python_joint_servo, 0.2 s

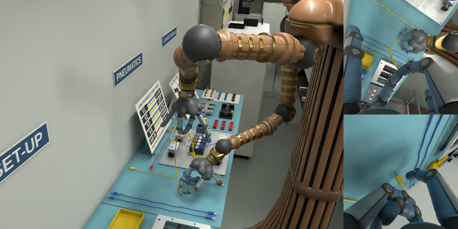R joints 2 -8 -45 87 -13 -34 17, 500 203 43, 58 46 -67, 60 32 74, 0, tips 0 29 136, 30 0 179, 0 -24 90, -30 0 179. L joints 49 101 -118 130 -100 61 -27, 502 210 362, 0 0 -100, -29 -96 0, 0, tips 0 7 164, 124 0 174, 0 -7 163, -116 0 177. Torso joints 655. Base. Camera 252 1447 1071, 22 -87 -44, -97 -26 2
right.servo_j([0.037, -0.145, -0.791, 1.525, -0.234, -0.590, 0.289])
right.gripper.move(0.000)
right.move_thumb(0.000, 0.029, 0.136)
right.move_index(0.030, 0.000, 0.179)
right.move_middle(0.000, -0.024, 0.090)
right.move_ring(-0.030, 0.000, 0.179)
left.servo_j([0.862, 1.771, -2.065, 2.265, -1.741, 1.065, -0.464])
left.gripper.move(0.000)
left.move_thumb(0.000, 0.007, 0.164)
left.move_index(0.124, 0.000, 0.174)
left.move_middle(0.000, -0.007, 0.163)
left.move_ring(-0.116, 0.000, 0.177)
torso.move(0.655)
base.move(0.000, 0.000, 0.000)

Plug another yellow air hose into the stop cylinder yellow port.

right.servo_j([0.036, -0.109, -0.814, 1.489, -0.235, -0.586, 0.325])
right.move_thumb(0.000, 0.037, 0.119)
right.move_middle(0.000, -0.022, 0.103)
right.move_ring(-0.029, 0.000, 0.178)
left.servo_j([0.888, 1.783, -2.066, 2.304, -1.749, 1.064, -0.453])
left.move_thumb(0.000, -0.014, 0.143)
left.move_index(0.130, 0.000, 0.170)
left.move_middle(0.000, 0.024, 0.132)
